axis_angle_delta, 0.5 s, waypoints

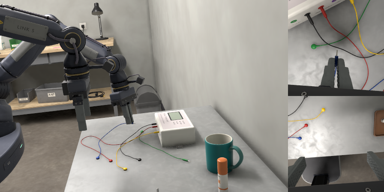R 474 -226 195, 0 0 -100, 0 -100 0, 110. L 598 69 66, 13 -15 -98, -53 -84 6, 5. Camera 605 -1104 491, 5 96 -27, 99 -8 -10

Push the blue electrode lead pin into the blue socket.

right position: 0.0 0.0 0.0
left position: 4.6 -7.7 -0.1; rotation: -0.20 0.06 0.98 19.5; gripper: 0.0
